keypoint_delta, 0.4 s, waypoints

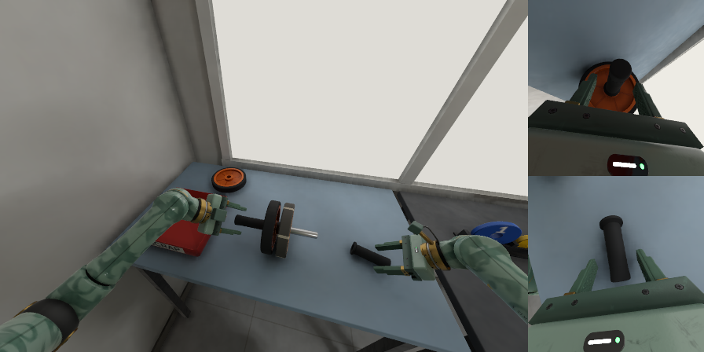R 361 541 274, -58 75 32, 48 -1 88, 70. L -80 469 363, 72 64 27, 19 -55 81, 65. Base. Head 10 38. Camera 572, 0 62 79, 100 0 0

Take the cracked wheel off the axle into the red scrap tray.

R430449484519518530527483532 L530524508491522470506479535 B500500500
